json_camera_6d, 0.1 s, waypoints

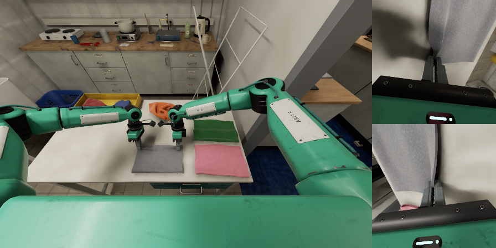R -44 132 705, 0 89 45, -1 -45 89, 3. L -264 132 706, 0 90 44, -1 44 -90, 4. Base. Head 0 52. Camera 1517, 0 -62 -79
{"right": {"position": [-0.044, 0.132, 0.705], "rotation": [-1.000, 0.003, -0.005, -0.005, -0.454, 0.891], "gripper": 0.003}, "left": {"position": [-0.264, 0.132, 0.706], "rotation": [1.000, 0.003, -0.005, -0.006, 0.445, -0.896], "gripper": 0.004}, "base": [0.000, 0.000, 0.000], "head": [-0.001, 0.901]}

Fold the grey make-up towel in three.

{"right": {"position": [-0.044, 0.129, 0.705], "rotation": [-1.000, 0.003, -0.005, -0.005, -0.454, 0.891], "gripper": 0.034}, "left": {"position": [-0.264, 0.129, 0.705], "rotation": [1.000, 0.003, -0.004, -0.005, 0.444, -0.896], "gripper": 0.034}, "base": [0.000, 0.000, 0.000], "head": [0.017, 0.900]}
